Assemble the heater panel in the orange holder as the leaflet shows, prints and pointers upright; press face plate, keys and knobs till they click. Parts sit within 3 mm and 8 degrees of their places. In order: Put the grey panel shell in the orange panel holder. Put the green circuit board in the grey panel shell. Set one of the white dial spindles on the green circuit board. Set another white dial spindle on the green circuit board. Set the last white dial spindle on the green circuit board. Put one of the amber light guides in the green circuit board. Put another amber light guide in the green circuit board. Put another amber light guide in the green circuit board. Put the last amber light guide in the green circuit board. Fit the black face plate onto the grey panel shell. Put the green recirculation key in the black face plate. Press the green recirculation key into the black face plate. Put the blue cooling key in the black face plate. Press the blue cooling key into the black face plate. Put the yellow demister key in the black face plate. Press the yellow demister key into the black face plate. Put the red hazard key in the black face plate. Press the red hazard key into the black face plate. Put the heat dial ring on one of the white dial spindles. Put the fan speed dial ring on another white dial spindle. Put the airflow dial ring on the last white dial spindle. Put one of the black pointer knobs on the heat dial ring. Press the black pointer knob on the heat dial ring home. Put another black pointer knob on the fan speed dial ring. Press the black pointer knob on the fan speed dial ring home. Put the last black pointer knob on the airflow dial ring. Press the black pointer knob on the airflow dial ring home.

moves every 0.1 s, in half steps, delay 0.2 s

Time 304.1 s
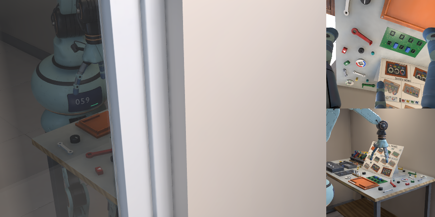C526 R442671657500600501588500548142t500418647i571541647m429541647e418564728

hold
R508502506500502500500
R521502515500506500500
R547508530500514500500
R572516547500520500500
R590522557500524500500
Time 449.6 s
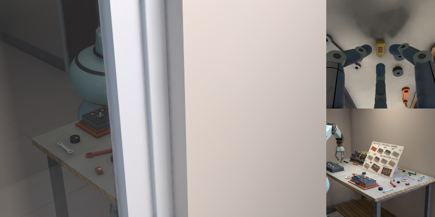C526 R614715778500600500513500401035t500474647i522512647m478513647e533622779

hold
hold
Rt500506500i495497500m505497500
hold
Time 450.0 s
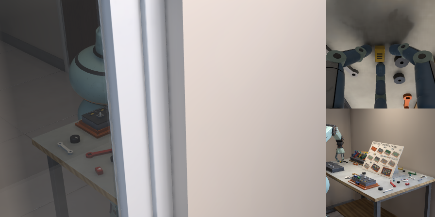C526 R614719778500600500513500401035t500474647i522512647m478513647e534624779

Rt500506500i495497500m505497500
Rt500506500i494497500m505497500
Rt500506500i495497500m505497500
Rt500506500i494497500m505497500
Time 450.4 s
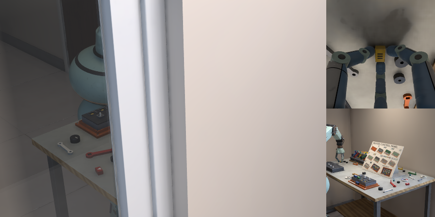C526 R614719778500600500513500401023t500481647i517510647m483510647e534624779

Rt500503498i495498497m504498497
Rt500506496i491495495m508495495
Rt500507496i491494494m509495494
Rm507496496
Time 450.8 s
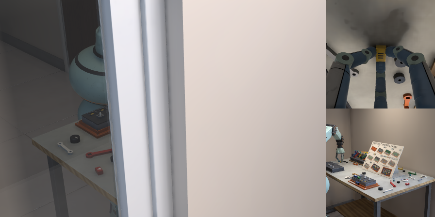C526 R614719778500600500513500401018t500483647i514509647m486508647e534624779

hold
Ri493494496
hold
R500496500
R500484500
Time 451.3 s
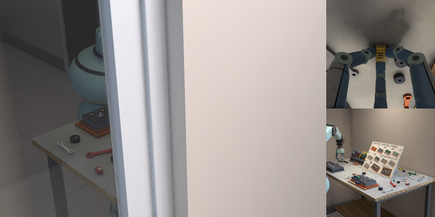C526 R614719778500600500513500401016t500484647i514509646m486508646e534624779

R494466498
R472448489
R447434476
R417444463
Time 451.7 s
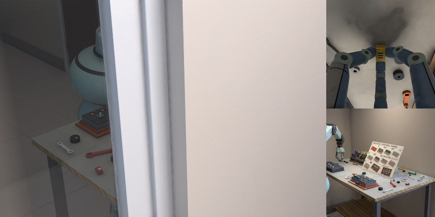C526 R614716778500600500513500401016t500484647i514508647m487508646e533621779

R396460454500498500500i493493496m506496498
R386474448
R384480448502498502500
R382486446502498502500
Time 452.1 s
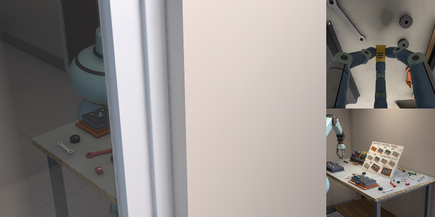C526 R597704770501600500514500401016t500484647i514508647m487508646e521598773

R384490446
R384492448500498502500
R382492448
R382494446502498502500
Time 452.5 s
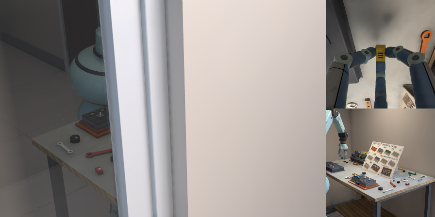C526 R572701758501600501515500401016t500484647i514508647m487508646e505581767

R382496446
R384496446
R384496448500498500500
R382498446
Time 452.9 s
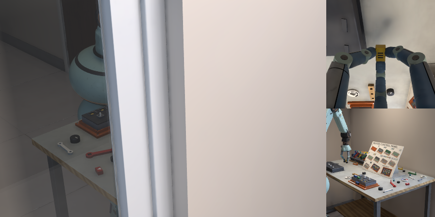C526 R546699746501600502516502401016t500484647i514508647m487508646e490571762

R384498446500498502500
R384498446
R382498446500498502500i494492496m505496497
R384498446
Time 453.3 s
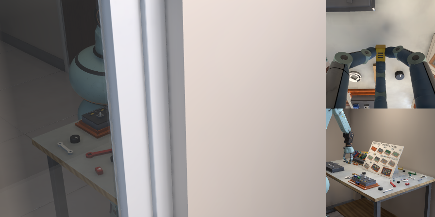C526 R521698735502600502518502402016t500483647i514508647m487508646e476565760

R382498446
R382496446500498502500
R382496444
R384498444
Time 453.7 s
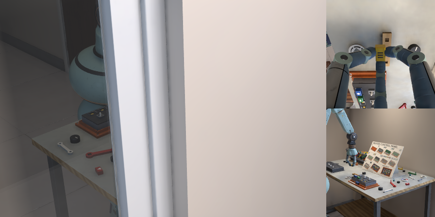C526 R495698723503600503519503402016t500483647i515507647m487507646e465562759

R382498444500498502500
R382498444t500508496i493494496m503497498
R382500444
R382504446500498504500
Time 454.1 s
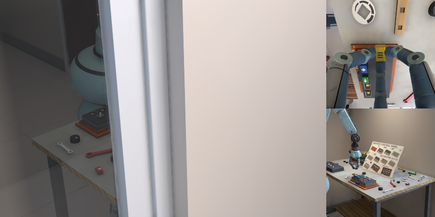C526 R470697711504600504520503402016t500483647i515507647m487507646e459562756

R388510448
R407520457500498502500
R429530467
R461534481
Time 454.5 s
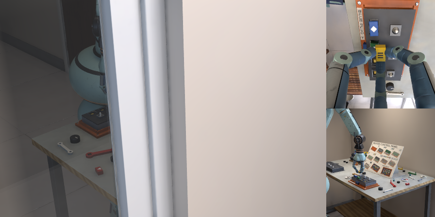C526 R445698699503600504521503402016t500483647i515508647m487508646e451564747

R486530492
R498516496t500507497i494494497m502497499
Rt500506497i495495497m501498499
R500500500
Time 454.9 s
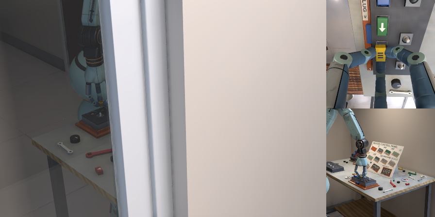C526 R435704695503600504521504402016t500483647i515508647m487508646e447569738

hold
R500502500t500507497
R502506498498502502500
R502510498496504504500
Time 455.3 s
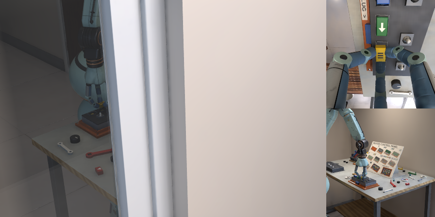C526 R435705695503600504522503402017t500483646i514508647m486508646e447569738

R502514498
R500514498
hold
R500502500
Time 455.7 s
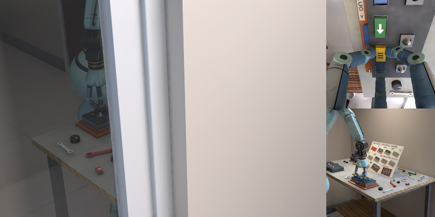C526 R436707694501600502520502402017t500483646i514508647m486508646e448570737

Ri495494497m503497499
Rt500506497i496495497m502498499
Rt500505498i496496498
Rt500502500i499499500m501499500
Rt500499500i501501500m499501500
Rt500497500i503501500m497502500
Rt500495500i504502500m495503500
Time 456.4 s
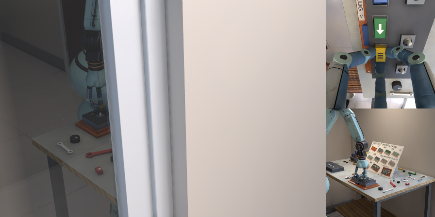C526 R436708694501600502520502402018t500483647i515509647m486508646e448570736

Rt500494500i505503500m495503500
Rt500496500
Rt500499500i502501500
R500496500
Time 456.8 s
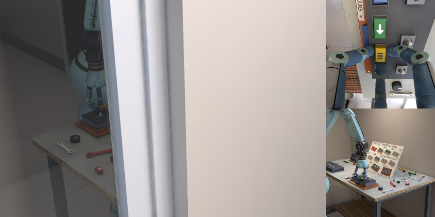C526 R436708694501600502520502402028t500477647i519511647m481510646e448570736

R500480500m499501501
R496466502
R484474509498500502500
R473492515
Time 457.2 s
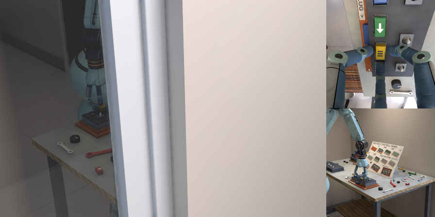C526 R436705694501600502520502402031t500477647i520512647m480511647e448569737

R478504513
R486512506498500500500
R490522504
R490528506
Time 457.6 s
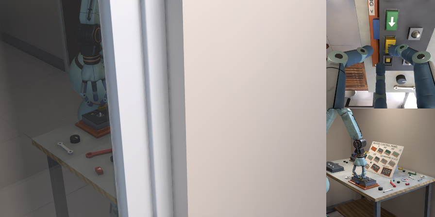C526 R431704697501600501520501402031t500477647i520512647m479512647e446567741

R492520506
R494516504502500502500
R500504500i499500503
R506492500
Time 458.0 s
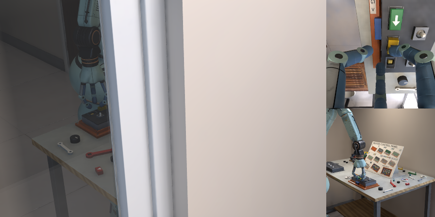C526 R430706697502600499520499402032t500477647i521512644m479512647e445568739

R506492500
hold
hold
Ri500499499
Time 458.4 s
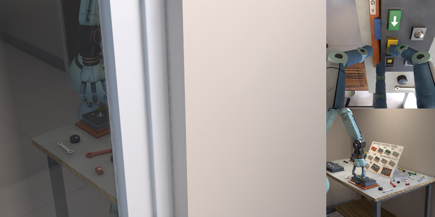C526 R431704697501600500520500402031t500477647i520512647m479512647e446568740

R500496500t500498500i502501499m499501500
R500482500
R504470492t500498500
R517472459500498500500
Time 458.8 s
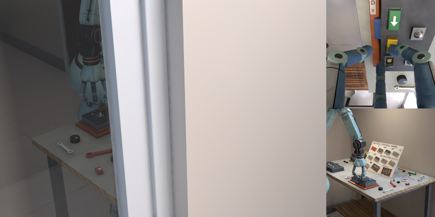C526 R431704697500600501520500402032t500476647i521512647m479512647e446567740

R529480425500494500500
R531484417500492500500
R529484427500494500500
R520494455500496500500
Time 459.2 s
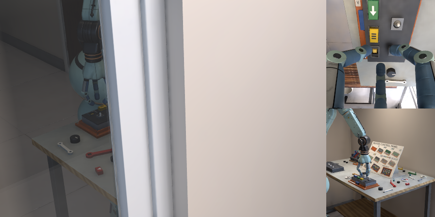C526 R435698686500600501523501403035t500474647i522513646m478513647e448567741

R511506474
hold
hold
hold
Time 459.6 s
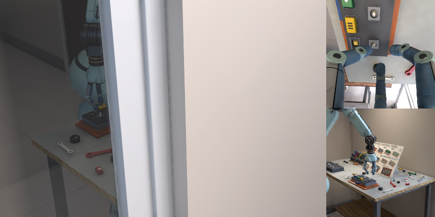C526 R439697677500600501525501403035t500474647i522513646m478513647e449571735

R500502500
hold
B499498500
B497492500
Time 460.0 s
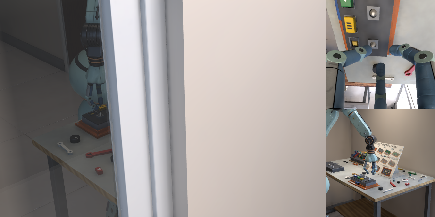C526 R439698677500600501525501403035t500474647i522513646m478513647e449571735

B494484500
B491477500
R496500498 B489472500
B488469500
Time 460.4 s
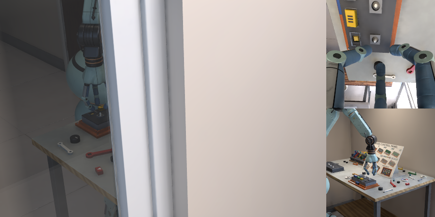C526 R434698675500600501525501403035t500474647i522513646m478513647e446571734

B488471500
B489475500
B492480500
B495488500
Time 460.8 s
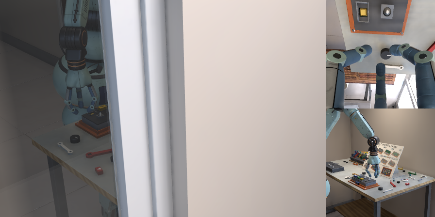C526 R421698670500600501525501403035t500474647i522513646m478513647e433571729

B498495500
hold
hold
hold
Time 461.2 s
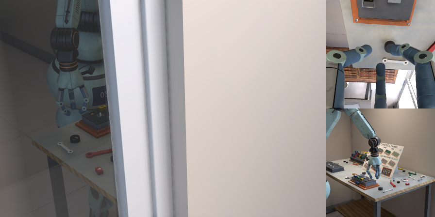C526 R416698669500600501525501403035t500474647i522513646m478513647e426571727

hold
hold
R502500498
R506500486500498500500
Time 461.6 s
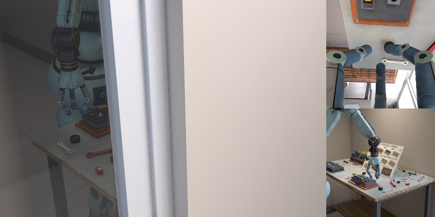C526 R416698669500600501525501403035t500474647i522513646m478513647e427571727

R513498468
R524500439500494500500
R535504409500492500500
R544506393500490500500
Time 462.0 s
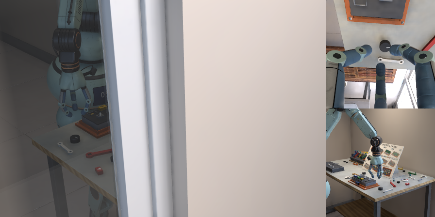C526 R419697664500600501526501404035t500474647i522513646m478513647e427572725

R546506386498490500500
R546508386498490498500
R548510386498490498500
R548514386498490500500
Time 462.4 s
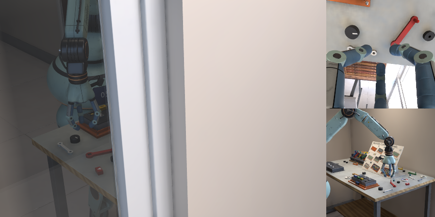C526 R428699640500600501534501406035t500474647i522513646m478513647e430583712

R544520389498490500500
R537524405498490498500
R529526427
R518526453496496500500
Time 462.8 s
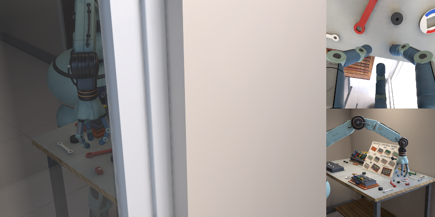C526 R439702617500600502541502409035t500474647i522513646m478513647e433603698

R509522476
R504512490
hold
hold
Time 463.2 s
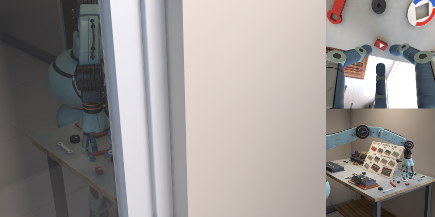C526 R442707608500600501543501410035t500474647i522513646m478513647e434619691

hold
R498514500
R496528500
R496542500
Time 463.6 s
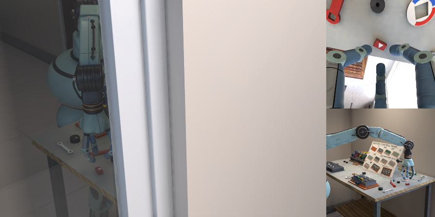C526 R443708608500600500543500410035t500474647i522513646m478513647e434619691

R496546500
R498540500
R498528502
R500512500
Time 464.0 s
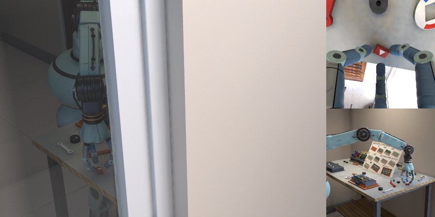C526 R442717608500600500543500410035t500474647i522513646m478513647e434623689

hold
hold
Rt500506500i496497500m505497500
hold
Rt500506500i496498500m505497500
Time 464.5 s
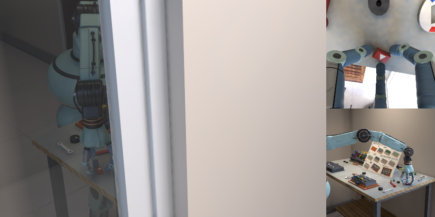C526 R442719608500600500543500410035t500474647i522513646m478513647e434625689

Rt500506500i496498500m505497500
Rt500505500i496498500m505497500
Rt500506500i496498500m505497499
Rt500502500i499500500m502499499
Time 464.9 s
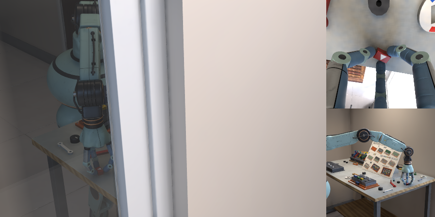C526 R442719608500600500543500410022t500482647i518510647m484509647e434625689

Rt500504498i495497498m506497497
Rt500506496i491495495m510494494
hold
Rm509495495
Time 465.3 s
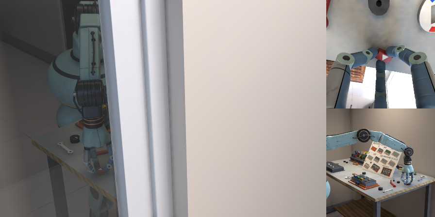C526 R442719608500600500543500410017t500485647i517510647m486508647e434625689

Rm509496496
hold
hold
hold
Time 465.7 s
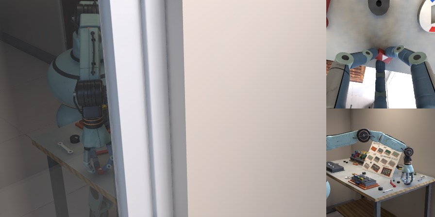C526 R442719608500600500543500410015t500486646i516509646m487507646e434625689

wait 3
R502484502
R500464504500498500500
R497440518500488500500
R493426536502476500500
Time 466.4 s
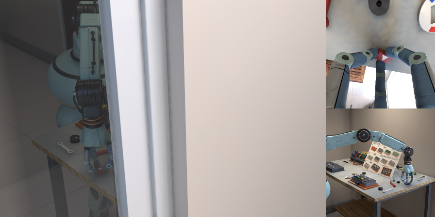C526 R442718608500600500543500410015t500486646i516509646m487507646e434624689

R490434560502462500500
R487454580502448500500
R485470588502442500500
R485482592502440500500t500505498i491496496m509497496
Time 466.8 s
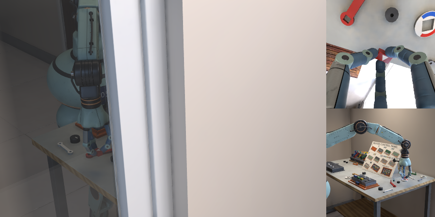C526 R440704615500600500558500419015t500486646i516509646m487507646e434608695

R485488592502440500500
R485490592502440500500
R485494590502440500500
R485496592502440500500
